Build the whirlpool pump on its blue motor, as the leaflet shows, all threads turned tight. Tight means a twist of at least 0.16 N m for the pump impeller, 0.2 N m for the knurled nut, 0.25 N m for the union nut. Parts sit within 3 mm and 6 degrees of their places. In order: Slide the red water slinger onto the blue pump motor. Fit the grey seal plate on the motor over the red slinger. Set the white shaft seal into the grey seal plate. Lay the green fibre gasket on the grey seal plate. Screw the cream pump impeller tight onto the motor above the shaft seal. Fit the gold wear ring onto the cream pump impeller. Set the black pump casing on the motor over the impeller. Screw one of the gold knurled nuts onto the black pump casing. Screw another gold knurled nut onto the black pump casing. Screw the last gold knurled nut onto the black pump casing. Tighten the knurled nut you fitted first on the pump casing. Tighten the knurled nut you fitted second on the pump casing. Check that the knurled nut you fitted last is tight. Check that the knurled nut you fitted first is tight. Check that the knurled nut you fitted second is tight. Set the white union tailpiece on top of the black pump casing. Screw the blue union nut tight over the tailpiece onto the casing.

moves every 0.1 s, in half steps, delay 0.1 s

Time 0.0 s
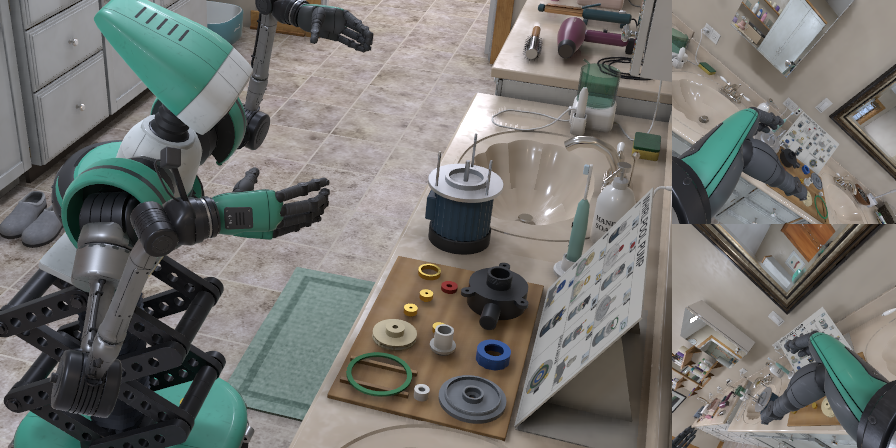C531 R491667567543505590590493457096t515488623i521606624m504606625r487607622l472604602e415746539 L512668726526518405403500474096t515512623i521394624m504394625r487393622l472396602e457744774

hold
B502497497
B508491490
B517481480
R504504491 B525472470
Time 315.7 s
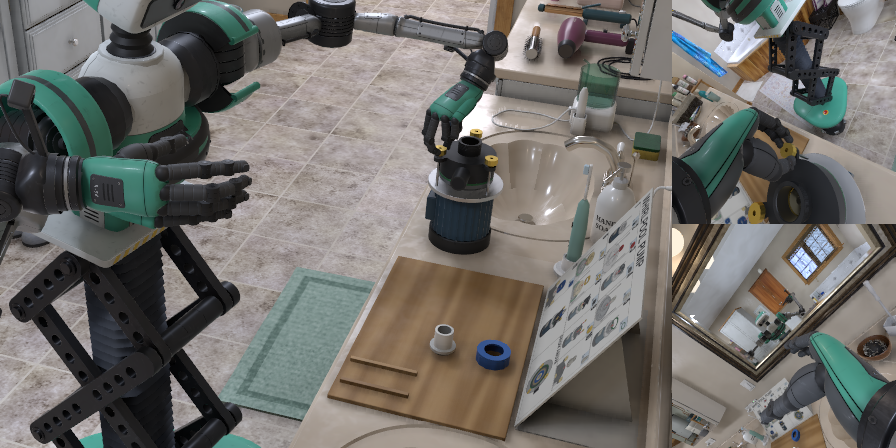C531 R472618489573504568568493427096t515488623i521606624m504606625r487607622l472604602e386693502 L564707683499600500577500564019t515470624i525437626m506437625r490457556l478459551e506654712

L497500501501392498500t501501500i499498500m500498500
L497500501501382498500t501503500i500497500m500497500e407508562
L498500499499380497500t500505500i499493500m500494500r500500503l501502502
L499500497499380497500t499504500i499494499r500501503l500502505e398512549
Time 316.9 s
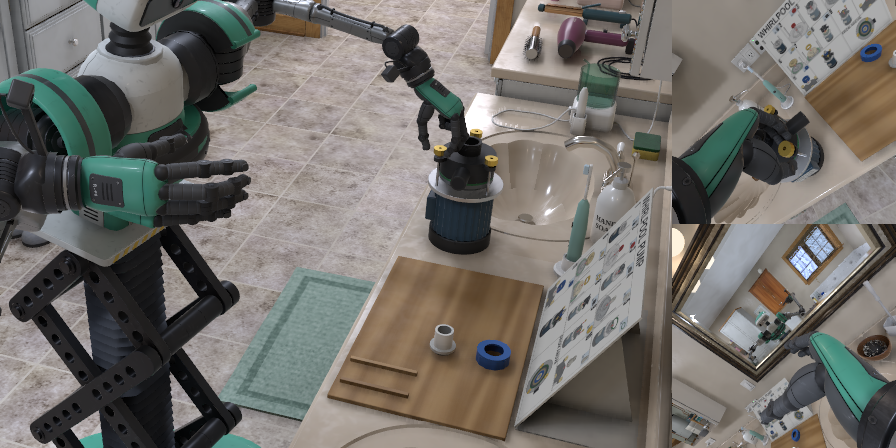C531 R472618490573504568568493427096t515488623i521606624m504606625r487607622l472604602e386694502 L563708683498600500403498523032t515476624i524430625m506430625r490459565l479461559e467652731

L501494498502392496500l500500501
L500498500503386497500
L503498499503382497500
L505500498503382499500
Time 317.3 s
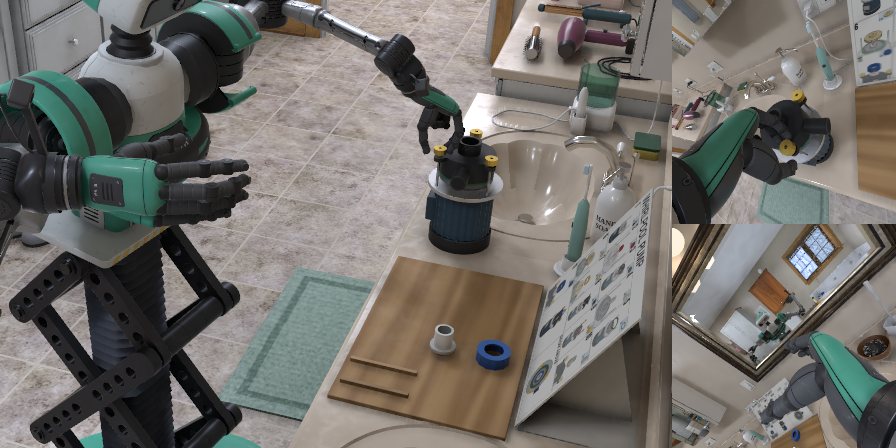C531 R472618490573504568568493427096t515488623i521606624m504606625r487607622l472604602e386694502 L562707683499600500409499459032t515476624i524430625m506430625r490459566l478461560e475652729

L505498498504382500500
L503498499504404502500
L501498498504446502500
L500500500502482501500
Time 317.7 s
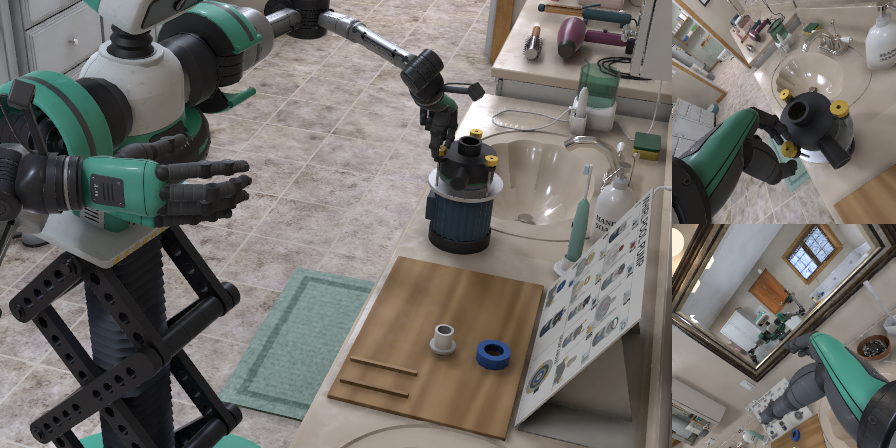C531 R472618490573504568568493427096t515488623i521606624m504606625r487607622l472604602e386694502 L563707683500600500463500407032t515476624i524430625m506430625r490459566l478461560e495654720

hold
hold
L500500500500502500500t500495500i500505500m500505500
L502500501500504500500
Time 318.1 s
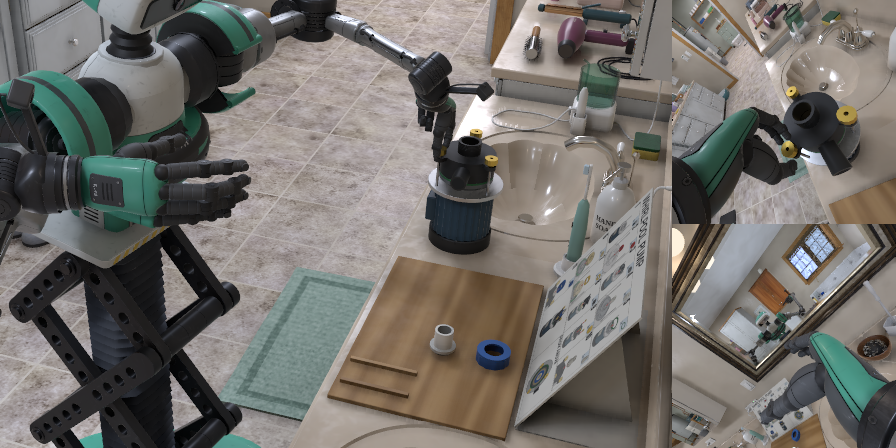C531 R472618490573504568568493427096t515488623i521606624m504606625r487607622l472604602e386694502 L563707683500600501471500404032t515476624i524430625m506430625r490459566l478461560e497654719

L502498501500508500500i500505500m500505500
L502498501500510500500t500496500i500505500m500505500
L500498500500518500500t500496500i500505500m500501500
L500500500500530500500t500499500i500503500
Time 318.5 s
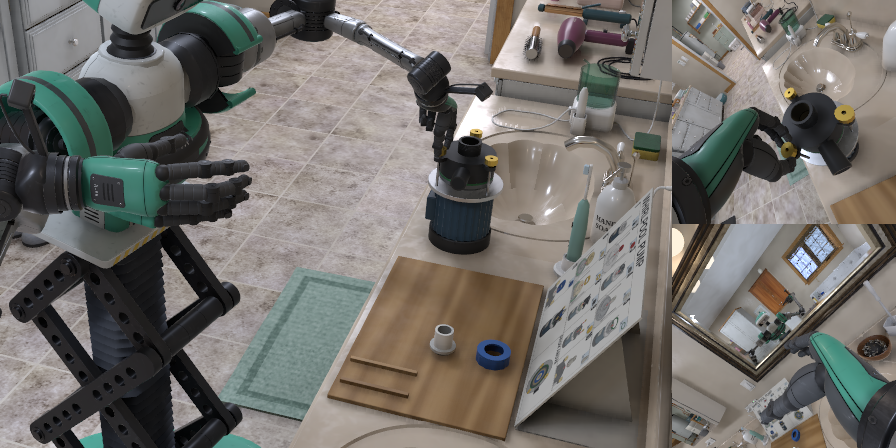C531 R472618490573504568568493427096t515488623i521606624m504606625r487607622l472604602e386694502 L564707683500600501467501406021t515471624i524435626m506435626r490459566l478461560e496654720

L498500499497562501500t500494498i499503499m500504498r500500499l500500499
L498500499497592501500t501487496i498506498m500508497r500500497l501500497e421496542
L497500501497610501500t501486496i499506498m500509497
L497500501497614501500t500485495i499507497m500509496r500500497l501499497
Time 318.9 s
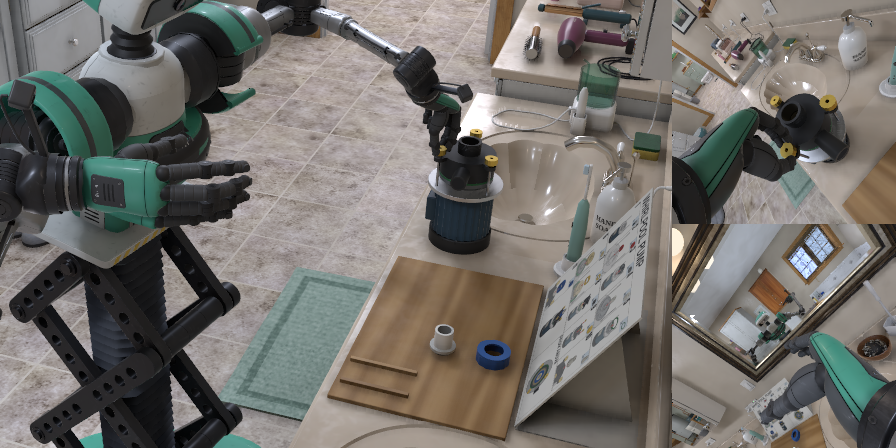C531 R472618489573504568568493427096t515488623i521606624m504606625r487607622l472604602e386693502 L564708683499600501426500433018t516469624i523437625m506436625r490459564l479461558e482653727

L496500500497612501500t500483494i499508497m500510496r500500497l501499497e413494525
L496500498497610501500
L498500499496604498500r500500497l500500498
L497500501496596498500t499484495l500500498
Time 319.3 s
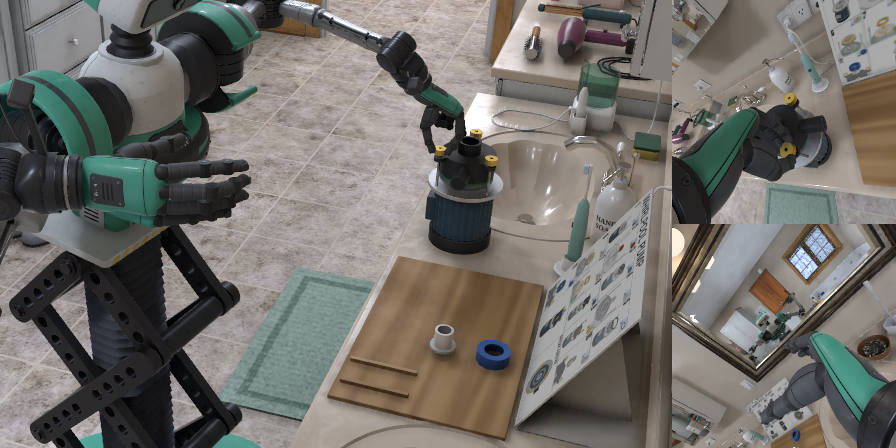C531 R472618490573504568568493427096t515488623i521606624m504606625r487607622l472604602e386693502 L563708683498600501400498505017t516469624i524437625m507436625r491459561l479460555e468652731

L497498501496592500500r499500497l500500498
L499500502497590501500
L500500500497592501500r500499498l500499498
L499500502497600501500
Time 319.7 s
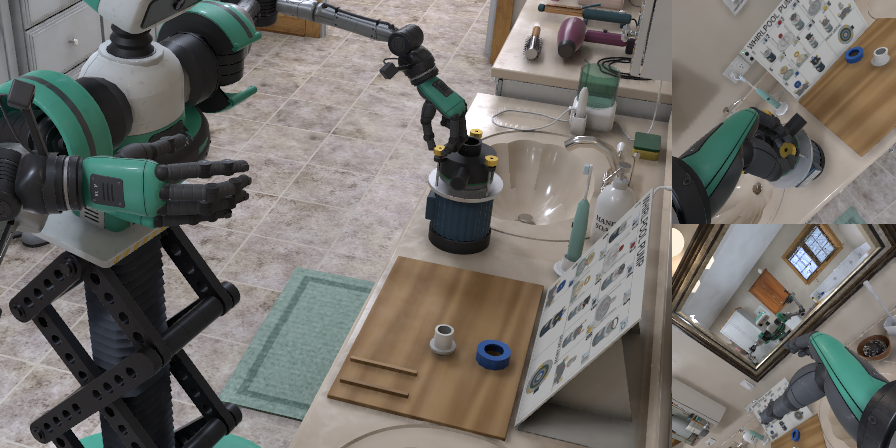C531 R472618490573504568568493427096t515488623i521606624m504606625r487607622l472604602e386694502 L563707683499600501418499558017t516469624i524438625m507436625r490460558l479460553e468652731

L499500502497608501500
L500500500499612502500r499499499l500499499
L500498500499614502500
L502498501499614502500
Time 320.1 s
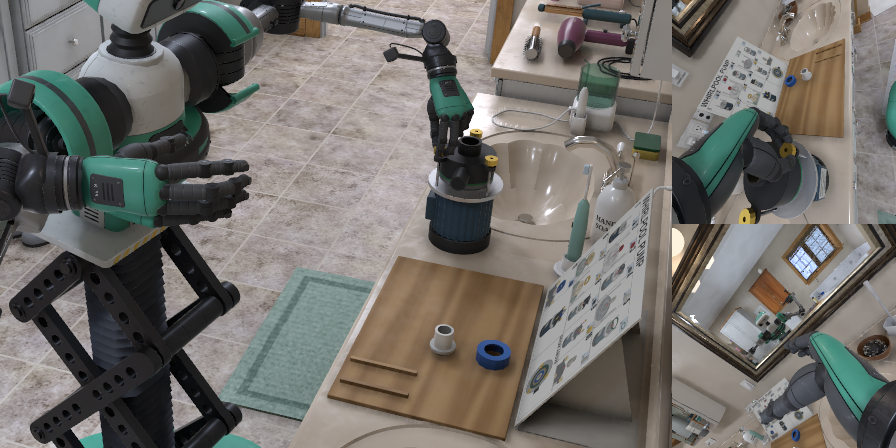C531 R472618490573504568568493427096t515488623i521606624m504606625r487607622l472604602e386693502 L563707683500600501478499597017t516469624i524438625m507436625r490459557l479459551e481654727

L501498503499614502500r500499499
L502498501499614502500
L500498500499610502500
L500496500502574501500
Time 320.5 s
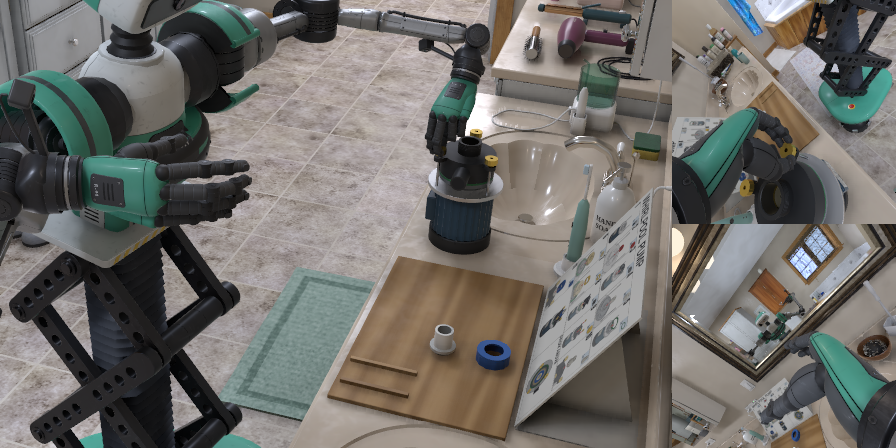C531 R472618490573504568568493427096t515488623i521606624m504606625r487607622l472604602e386693502 L564708683499600499562501578017t516469624i524438625m507436625r490457556l478458550e504655714

L500496500502532501500
hold
Lt498488496i499504499m499508497r500499500
Lt498489497m499507497
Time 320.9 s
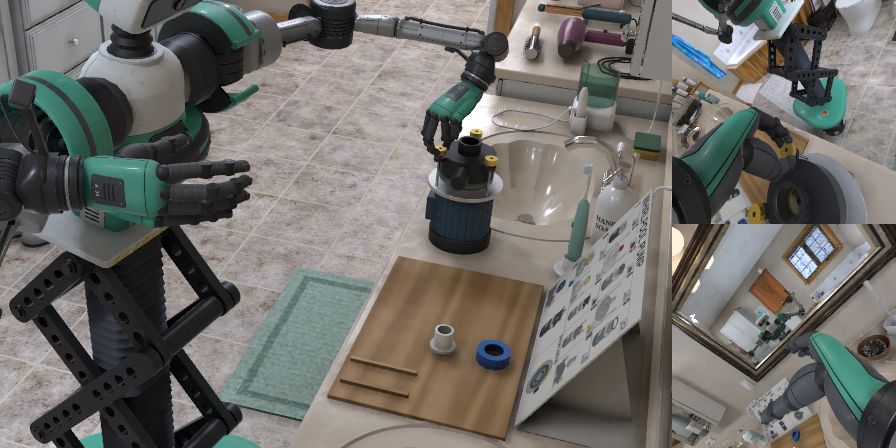C531 R472618490573504568568493427096t515488623i521606624m504606625r487607622l472604602e386693502 L564708683499600500579501561017t516469624i524438625m507437625r490457556l478458550e506655712

hold
hold
L500496500
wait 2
L500496500500494500500t499494498i500503499m500504498
L500496500501482498500t500499500i500501500m500501500
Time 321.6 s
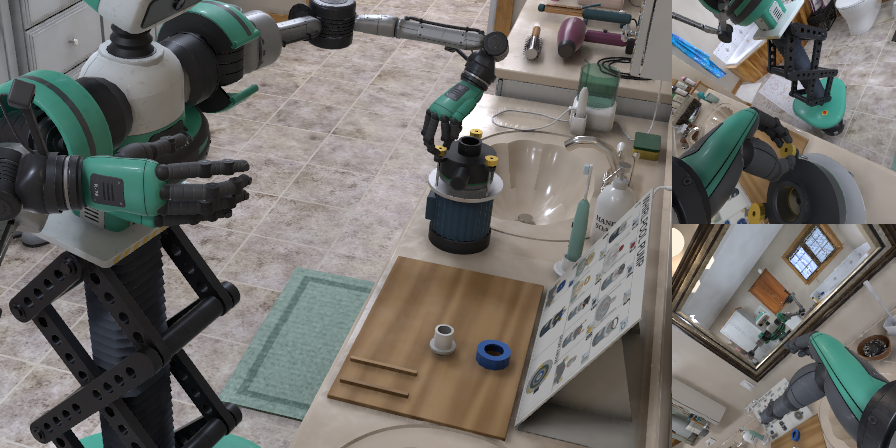C531 R472618490573504568568493427096t515488623i521606624m504606625r487607622l472604602e386693502 L564708683499600500579501562018t515469624i523437625m506436625r490457556l478458550e506655711

L500498500501446498500t500501500i500499500m500499500
L498498499501410498500t500502500i500498500m500499500
L497500501501388498500t500502500i500498500m500499500
L497500501501382498500t500503500i500497500m500498500
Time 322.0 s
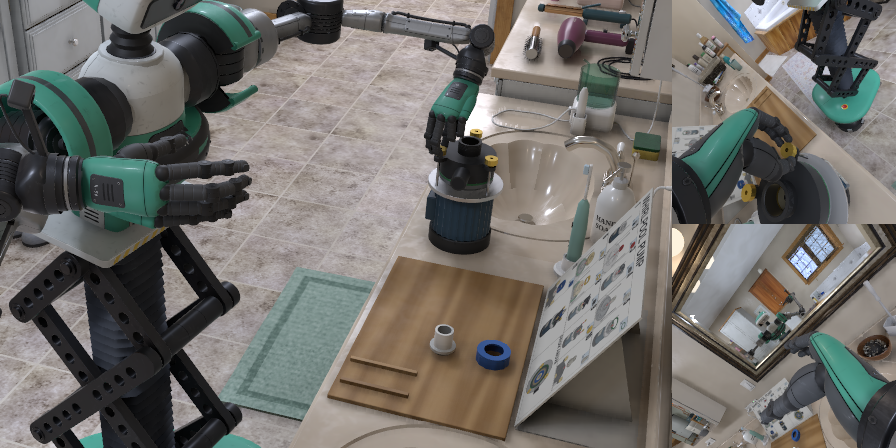C531 R472618490573504568568493427096t515488623i521606624m504606625r487607622l472604602e386693502 L564707683500600501545499590022t515471624i524435625m506434626r490457556l478458550e500655717

L498500499501382498500t500504500i499495500m500496500r500501502l500501501
L499500497499382497500i500496500r500502506l500502505e400494543
L497500497499384497500r500501504l500502504
L496500498499388497500r500502506l500500505
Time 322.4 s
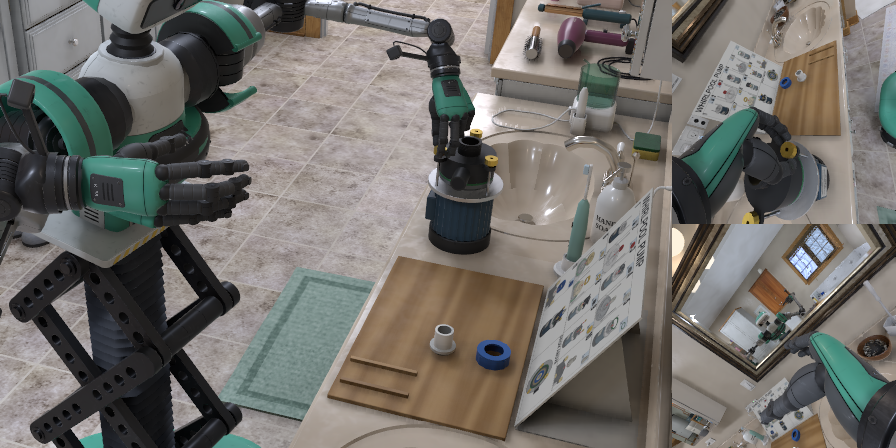C531 R472618490573504568568493427096t515488623i521606624m504606625r487607622l472604602e386694502 L564707683499600501455498589030t515475624i524430625m506430626r490458560l478460554e477652729

L496498498499398497500r500501505l501500504e438456512
L496498498499408497500l501501504
L497500497501414498500
L497500497503416499500r500500501
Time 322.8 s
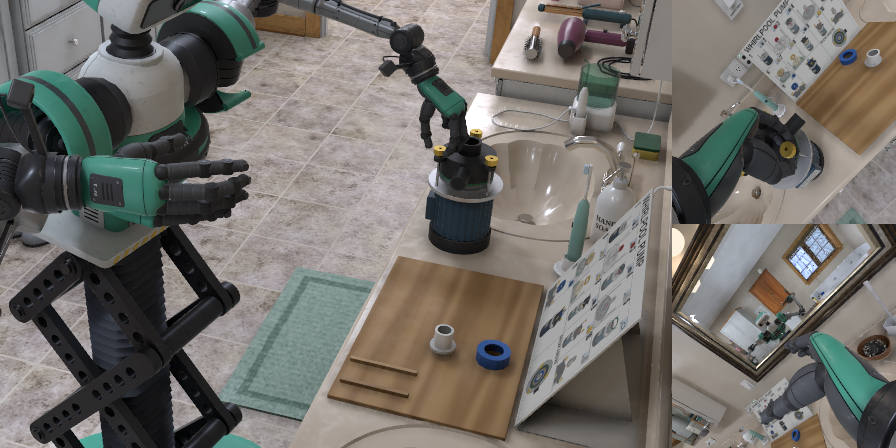C531 R472618490573504568568493427096t515488623i521606624m504606625r487607622l472604602e386694502 L563707683499600500409499542030t515475624i524430625m506430626r490459565l479461559e467644730

L497500497503418499500l500500501e505490498
L499500497501412498500
L501500498501398498500
L500500500503388499500
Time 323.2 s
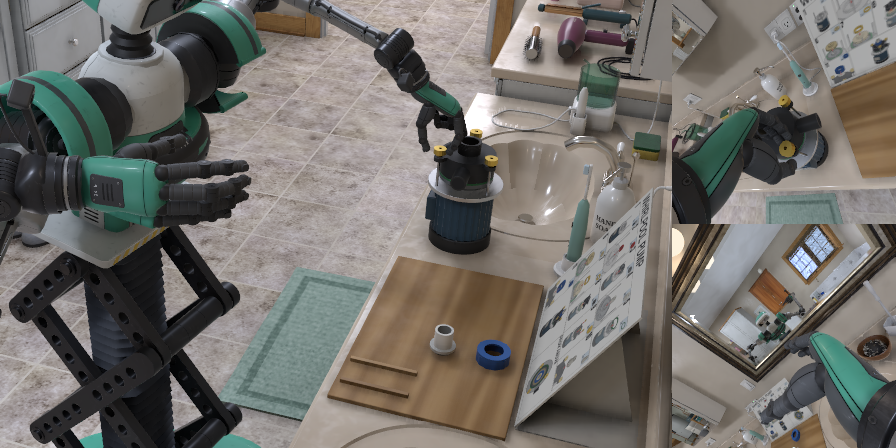C531 R472618490573504568568493427096t515488623i521606624m504606625r487607622l472604602e386694502 L563707683499600500400499490031t515476624i524430625m506430626r490460566l479461560e469643730

L503498499503384499500m500501499
L504500500504382500500t500501500
L504500500504382502500
L502500501504398502500
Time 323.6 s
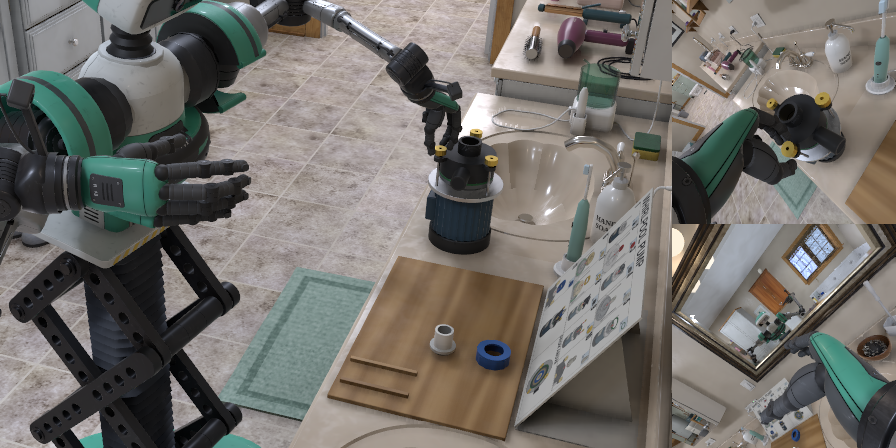C531 R472618490573504568568493427096t515488623i521606624m504606625r487607622l472604602e386694502 L563707683500600500439500421031t515476624i524430625m506430625r490460566l479461560e485648725

L500500500504440502500
hold
hold
hold
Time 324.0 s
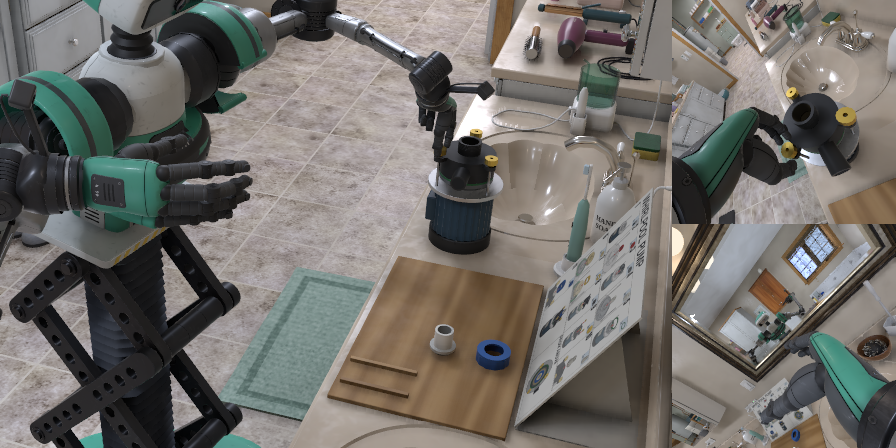C531 R472618490573504568568493427096t515488623i521606624m504606625r487607622l472604602e386694502 L563707683500600501471501404031t514476624i524430625m506430625r490460566l479461560e497654719

hold
hold
L500504500
hold
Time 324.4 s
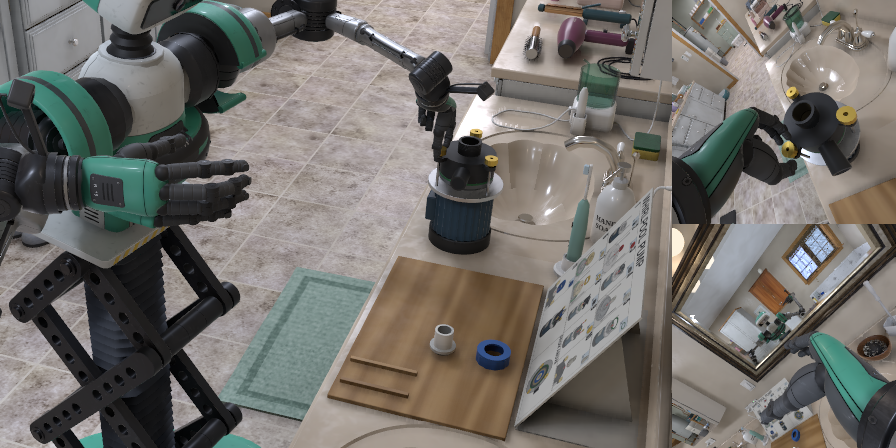C531 R472618490573504568568493427096t515488623i521606624m504606625r487607622l472604602e386694502 L563707683500600501471501404031t514476624i524430625m506430625r490460566l479461560e497654719

L500502500
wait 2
L502500501500502500500t501499500i500502500m500501500
L502500501500504500500t501495500i500505500m500504500
L501500503500506500500i500505500
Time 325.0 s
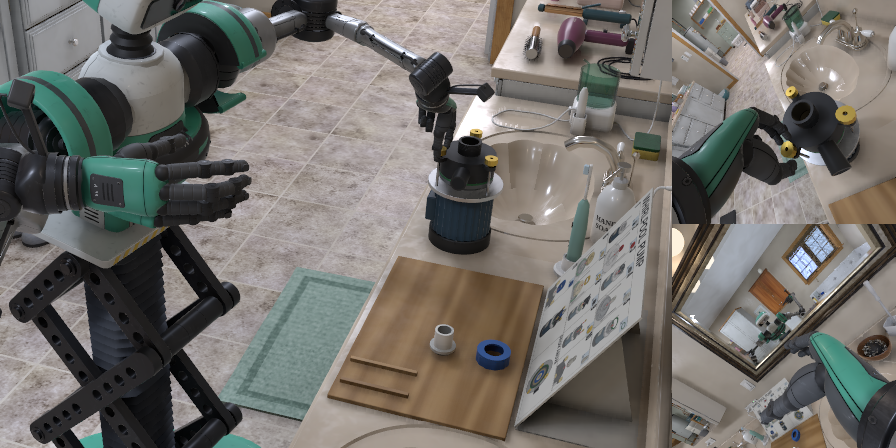C531 R472618490573504568568493427096t515488623i521606624m504606625r487607622l472604602e386694502 L564708683499600501470501405030t515476624i524431625m506431625r490460566l479461560e497654719

L499498502500510500500t500496500i500506500m500504500
L500498500500518500500t500497500i500506500m500504500
L500500500500530500500t500501500i500506500m500504500
L500500500497562501500i499500499m500502500
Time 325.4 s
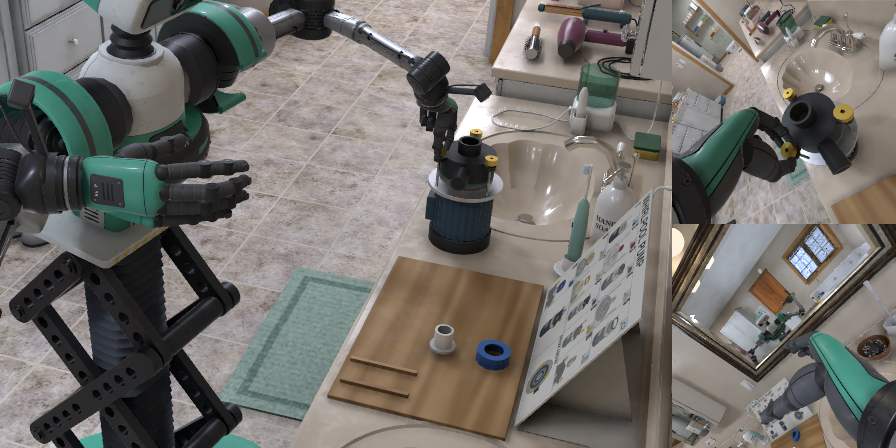C531 R472618490573504568568493427096t515488623i521606624m504606625r487607622l472604602e386694502 L564708683499600501463501407021t515472624i524436626m506436625r490460566l479461560e495653720

L497500501497592501500t500493498i499504498m500502499r500500499l500500499e419468541
L496500498497610501500t501485496i498508497m500505497r500500497l501500497
L496500498497612501500t501480494i498511497m500508496
L498498499497610501500r500500497l501499497
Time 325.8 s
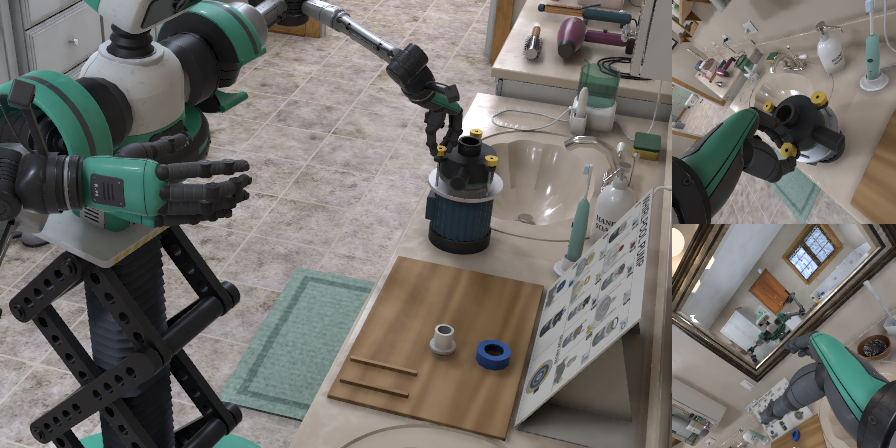C531 R472618490573504568568493427096t515488623i521606624m504606625r487607622l472604602e386693502 L564708683499600501414499449018t516470624i524438625m506437625r490460564l479461558e478646728

L496500498497606501500i498511497r500500497l501499497
L496500498496598500500t500484495
L497500501496588500500m500509497r500500497l500500498
L497498501496582500500t501484495l500500498
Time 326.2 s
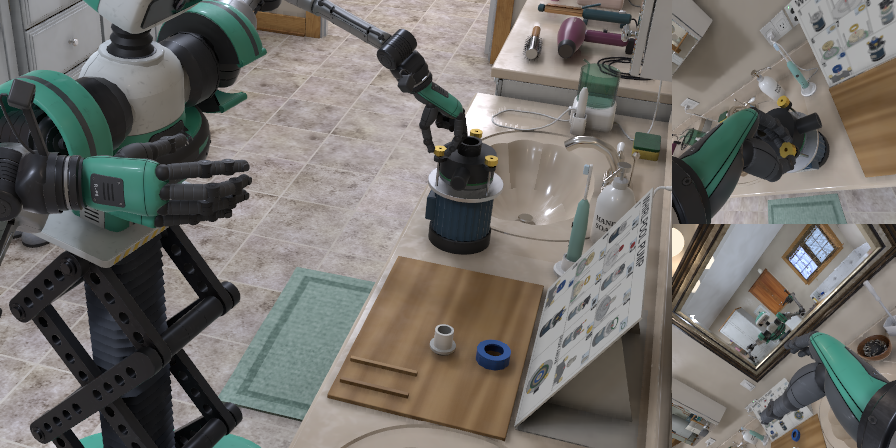C531 R472618490573504568568493427096t515488623i521606624m504606625r487607622l472604602e386694502 L564708683499600501401498511017t515469624i523438626m506436625r490460561l479460555e469642729

L497500501497582501500r500499497l500500498
L499500502497584501500
L499500502497590501500
L499500502497600501500i499511496r499499498l500499499
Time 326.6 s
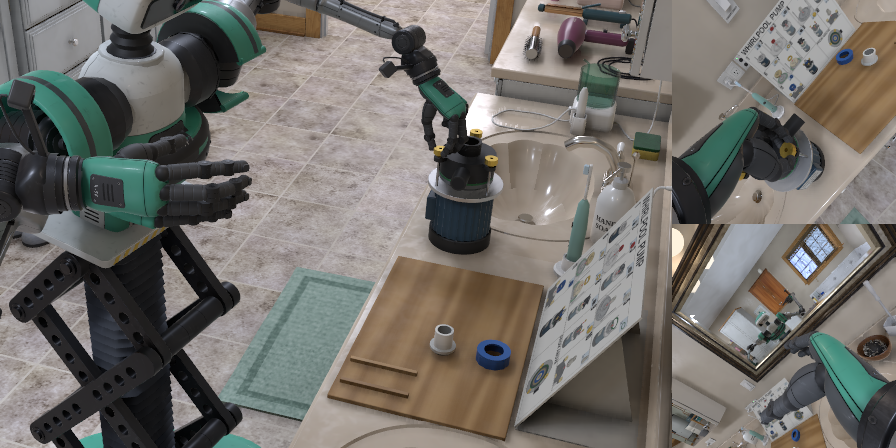C531 R472618489573504568568493427096t515488623i521606624m504606625r487607622l472604602e386694502 L564708683499600501423499564017t515469624i523438626m506437625r490459558l479460552e470644730

L499500502499608502500
L500498500499614502500
L500498500499616502500
L499498502499614502500r500499499l500499499
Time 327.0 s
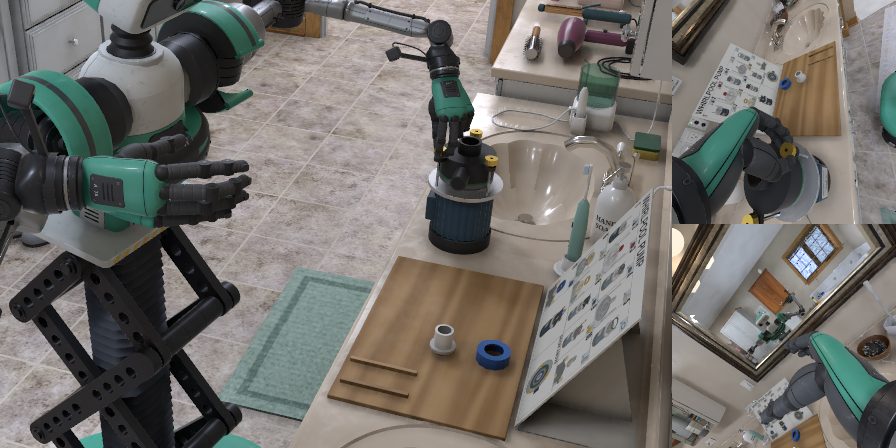C531 R472618490573504568568493427096t515488623i521606624m504606625r487607622l472604602e386693502 L564708683500600501486499599017t515469624i525439625m506437625r490458556l479459551e484651726

L501498503499614502500
L501498503501614503500
L501496503501596503500
L502496501501556503500
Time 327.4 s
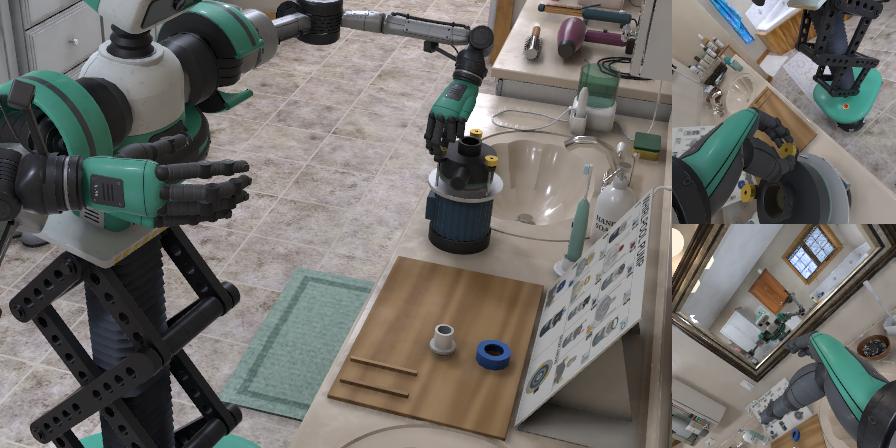C531 R472618489573504568568493427096t515488623i521606624m504606625r487607622l472604602e386693502 L564708683500600500561500579017t515469624i525439625m506437625r490457556l478458551e502656715

hold
L499496502
hold
L499496502501496498500t502490497i498507498m500506498
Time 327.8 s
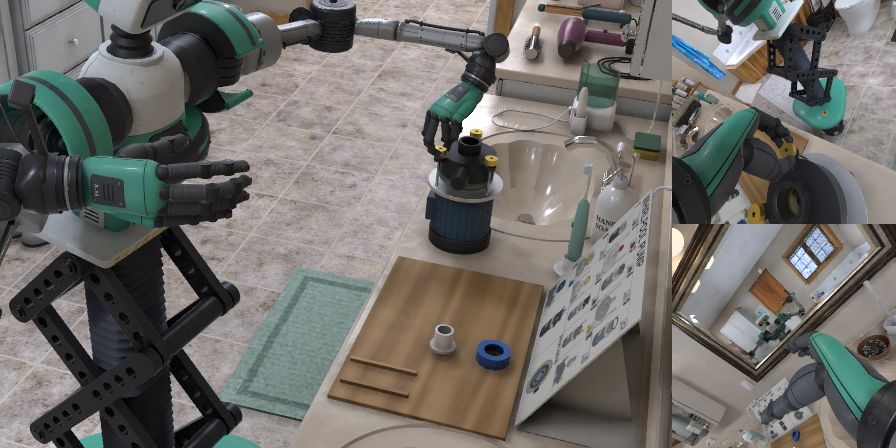C531 R472618490573504568568493427096t515488623i521606624m504606625r487607622l472604602e386693502 L564708683499600500579501561017t515469624i525439625m506437625r490457556l478458551e506657711

L499498502501492498500t500498500i500501500m500501500
L499498502501472498500t500501500i500499500m500499500
L499500502501432498500t500501500i500499500m500499500
L499500502501398498500t501502500i500498500m500498500
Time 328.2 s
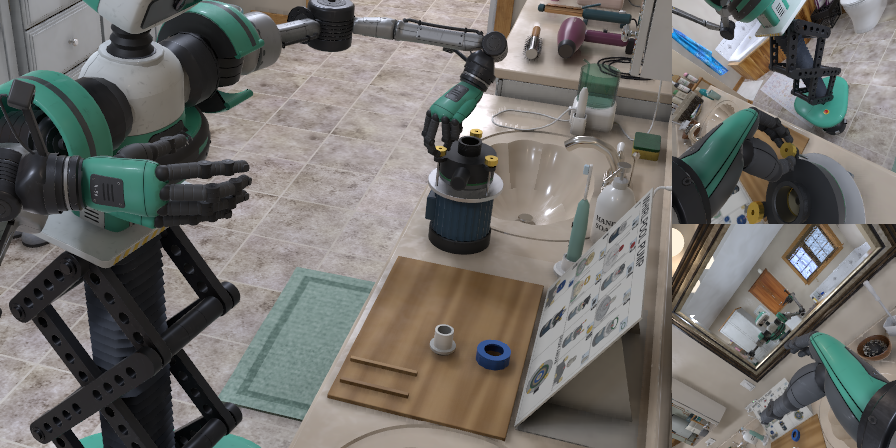C531 R472618489573504568568493427096t515488623i521606624m504606625r487607622l472604602e386693502 L564708683499600500574500567019t514471624i525437626m506435626r490457556l478458551e505657713

L497500501501384498500t501502500i500498500m500498500
L498498499501382498500t500505500i499493499m500496499r500501502l500501502e404478558
L499500497499380497500t500504500m500496499r500501503l500501503
L500500496499380497500i499496499m500497499r500502507l501502506
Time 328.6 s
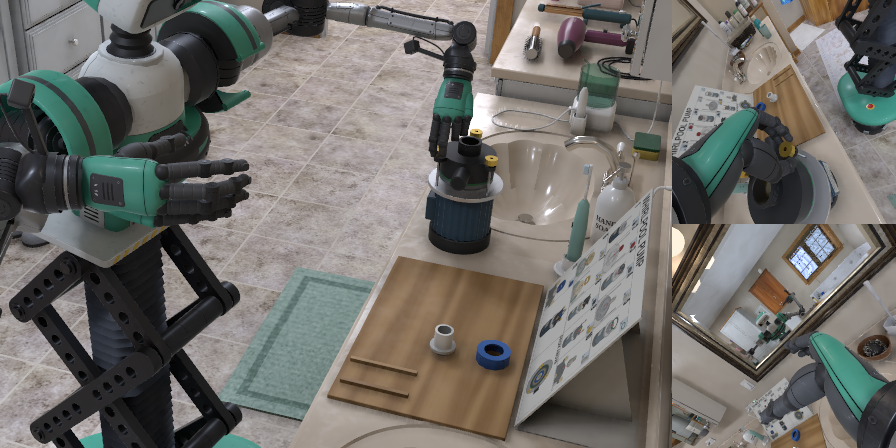C531 R472618490573504568568493427096t515488623i521606624m504606625r487607622l472604602e386693502 L564708684499600502499498600028t515474624i524432625m506431625r490458557l478459552e485651726

L496500498499384497500i500499500m500499500r500500505l500501504
L497498497499390497500r500501503e424468519
L497498497499402497500r500500502l500500502e447452507
L497496497499414497500r500500502
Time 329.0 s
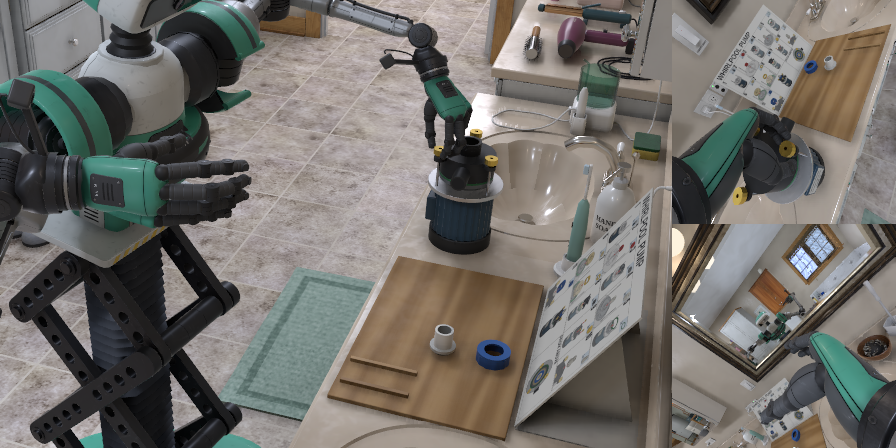C531 R472618490573504568568493427096t515488623i521606624m504606625r487607622l472604602e386693502 L563708684498600502435498576031t515476624i524430625m506429625r490459562l478460556e473647729

L495498496501420498500r500500502
L496498494501422498500r500500502l501500502
L498500495501422498500
L499498497501418498500r500500502
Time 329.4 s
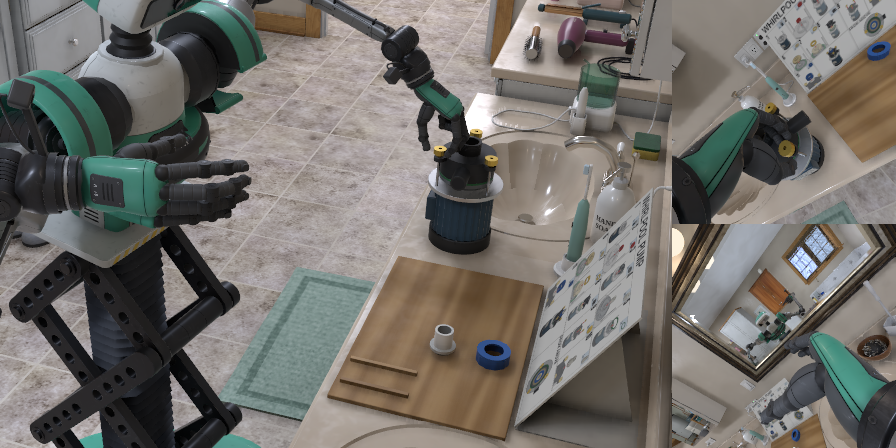C531 R472618490573504568568493427096t515488623i521606624m504606625r487607622l472604602e386693502 L563708683498600501404498528031t515476624i524430625m506430625r490459565l478460558e468637729

L501498498501404498500l500501501
L503498499503390497500m501501500
L503498499503384497500
L503500499503382499500
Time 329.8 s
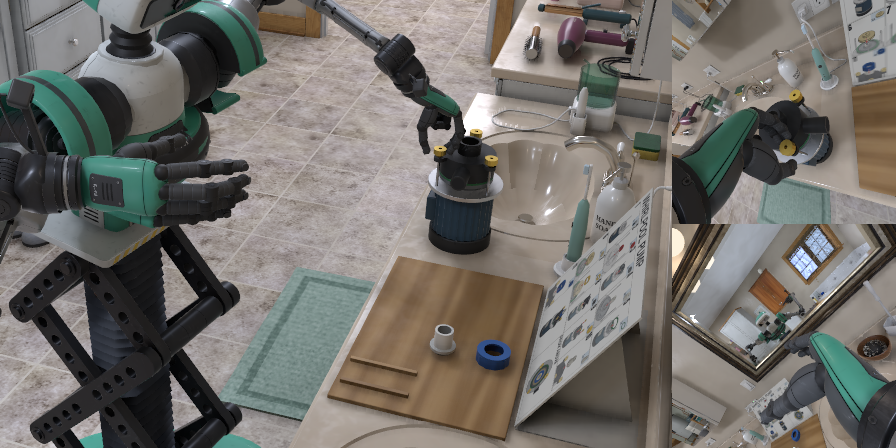C531 R472618490573504568568493427096t515488623i521606624m504606625r487607622l472604602e386693502 L563708683499600500407499463031t515476624i524430625m506430625r490459566l478461560e476639727

L504500500503382499500
L503500497502396501500
L501502498503438503500
L498502499503476503500
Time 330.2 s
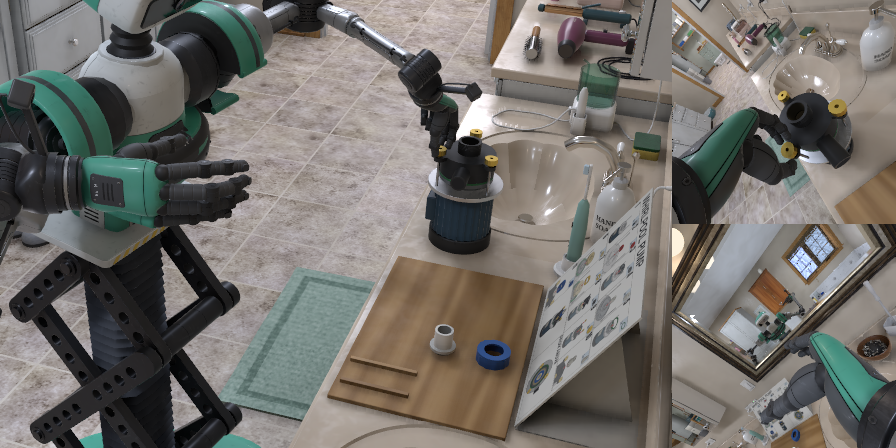C531 R472618490573504568568493427096t515488623i521606624m504606625r487607622l472604602e386693502 L564707683501600500461500408031t515476624i524430625m507430625r490459566l478461560e494651721

hold
hold
hold
L502500501500502500500
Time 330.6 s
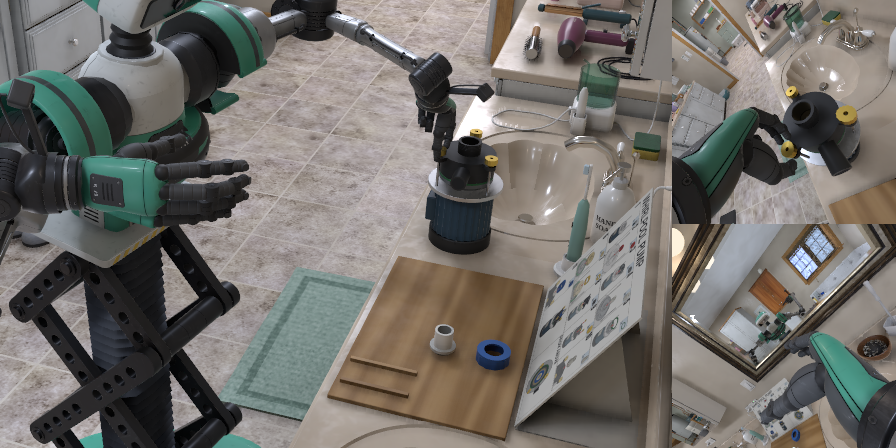C531 R472618490573504568568493427096t515488623i521606624m504606625r487607622l472604602e386693502 L563708683500600501471501404031t515476624i524430625m507430625r490459566l478461560e497654719

L504500502498504499500t500496500i499504500m499504500
L502500501500508500500
L500500500499510502500i500504500m500504500
L498500499500518500500t500497500i500504500m500504500
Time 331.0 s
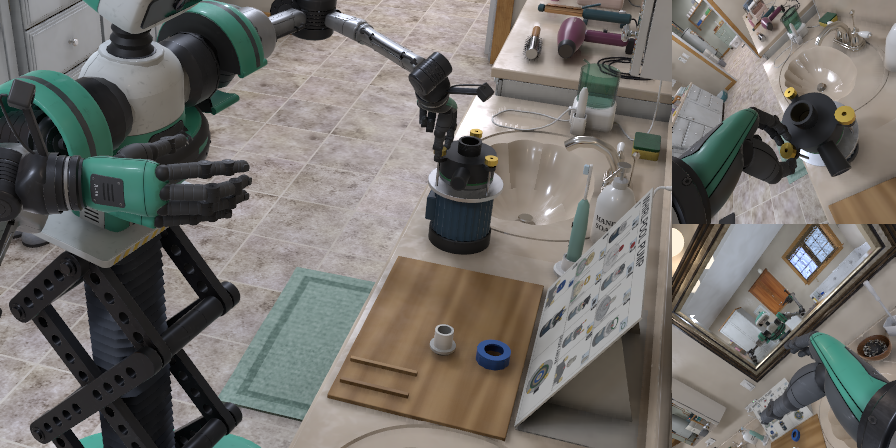C531 R472618490573504568568493427096t515488623i521606624m504606625r487607622l472604602e386693502 L564708683500600501468500405026t515473624i523433625m506433625r490459566l478461560e497653719

L500498500500530500500t500497500i500504500m500504500
L499500502497562501500t500497500i500504500m500505500
L499500502497592501500t500502500i500504500m500499500e424446534
L496500500497610501500t500496499i500501500m500502499r500500499
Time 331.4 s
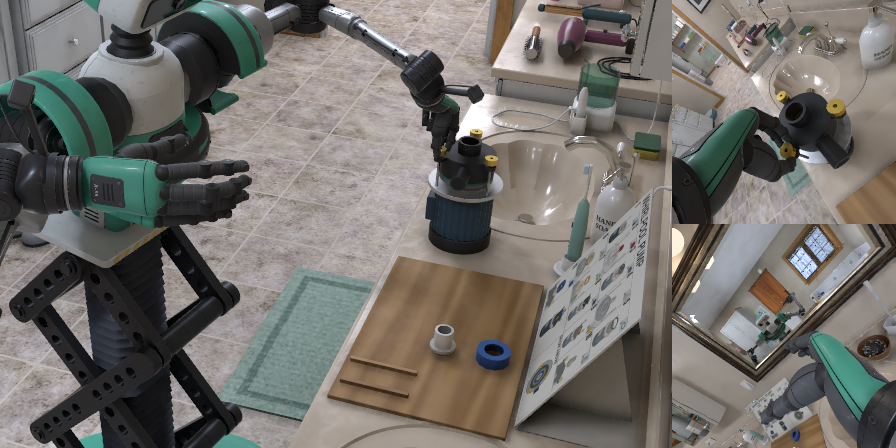C531 R472618490573504568568493427096t515488623i521606624m504606625r487607622l472604602e386694502 L564708683499600500447500415020t515472624i524436625m506436625r490459566l478461560e492649722

L496500500497612501500t500487497i499504499m500504498r500500497l501499498
L496500498497608501500t501481494i498508497m500509496e420456517
L496500498496604500500t501482494i498510496m500509496r500500497l501499497
L498500499496594500500m500510496r500500497
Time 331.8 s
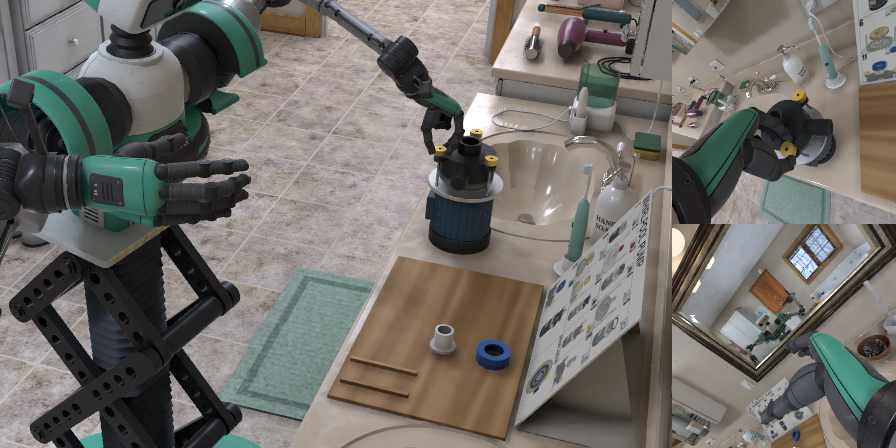C531 R472618490573504568568493427096t515488623i521606624m504606625r487607622l472604602e386693502 L564708683498600501403499476018t516469624i524436626m506436625r490459564l479461558e475638728

L498498499496584500500t501485495r500500497l500500498
L498498499498578499500r500500497l500500498
L500498500498576499500r500500497l500500498e501532507
L498498499497578501500e511556509
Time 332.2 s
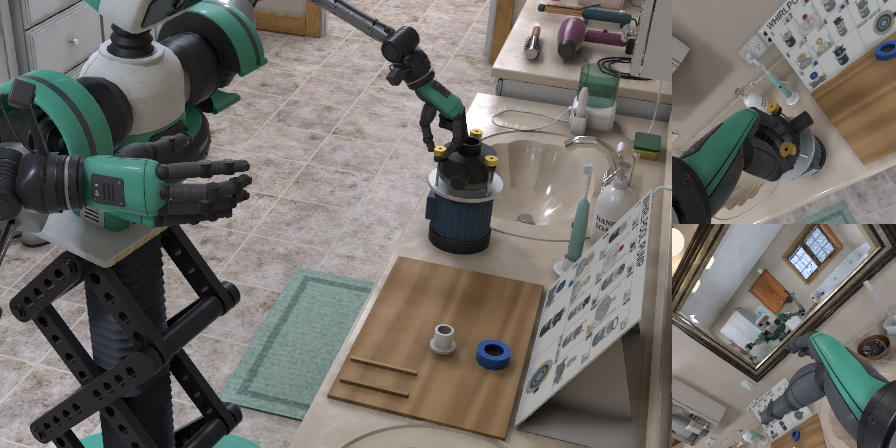C531 R472618490573504568568493427096t515488623i521606624m504606625r487607622l472604602e386693502 L564708683499600501407498536017t516468624i523436625m506436625r490459561l479460556e469636728

L498498499497582501500r500499497l500499498
L498498499497594501500
L498498499497606501500
L498498499497614501500t501484495r500499498l500499498
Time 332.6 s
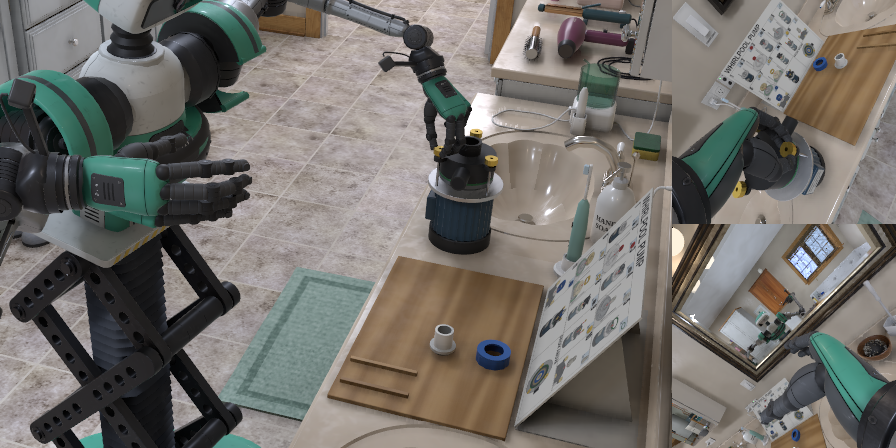C531 R472618490573504568568493427096t515488623i521606624m504606625r487607622l472604602e386693502 L564708683499600501450499586017t515469624i523437625m506437625r490459558l478459553e478648728

L498498499499616502500
L500496500499614502500
L499496502499614502500
L499496502500614500500
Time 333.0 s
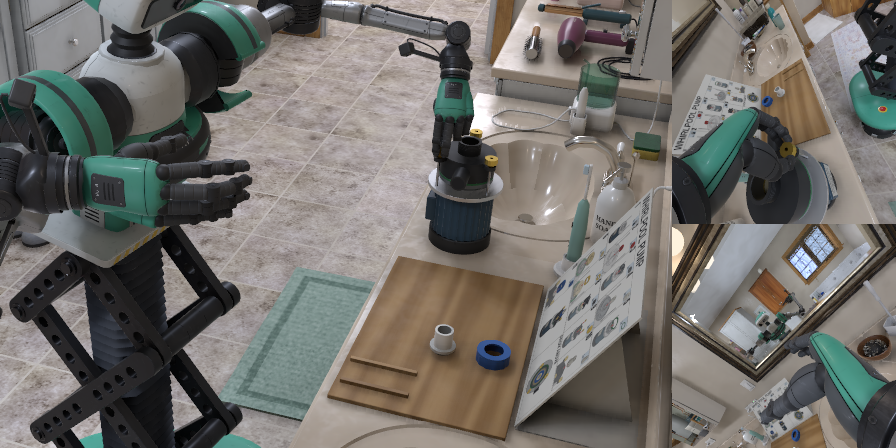C531 R472618490573504568568493427096t515488623i521606624m504606625r487607622l472604602e386693502 L564708683499600500527500596017t515469624i523437625m506437625r490458556l478458551e496654719

L499496502500608500500
L499494502501574503500
hold
L499496502502506501500t500489497i499506498m500507497r499499500
